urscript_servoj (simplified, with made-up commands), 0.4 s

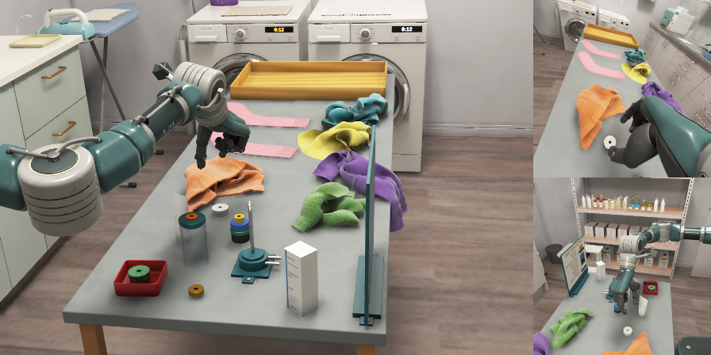R joints 83 27 -77 91 94 -60 15, 536 96 130, -27 20 -94, 62 79 -1, 29, tips 15 16 125, 15 77 125, 6 44 74, -10 40 66, -21 39 60. Torso joints 499. Base. Camera 654 -1123 629, -1 91 -41, 100 -1 -5
servoj([1.4403, 0.4758, -1.3426, 1.5903, 1.6328, -1.0495, 0.2657])
rq_move(178)
set_thumb([0.015, 0.016, 0.125])
set_index([0.015, 0.077, 0.125])
set_middle([0.006, 0.044, 0.074])
set_ring([-0.010, 0.040, 0.066])
set_little([-0.021, 0.039, 0.060])
set_torso([0.499])
set_base([0.000, 0.000, 0.0000])

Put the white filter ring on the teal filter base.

servoj([1.3255, 0.4389, -1.3961, 1.5364, 1.5472, -0.9388, 0.2204])
rq_move(179)
set_ring([-0.010, 0.040, 0.065])
set_little([-0.021, 0.039, 0.059])
set_base([0.000, 0.000, -0.0002])
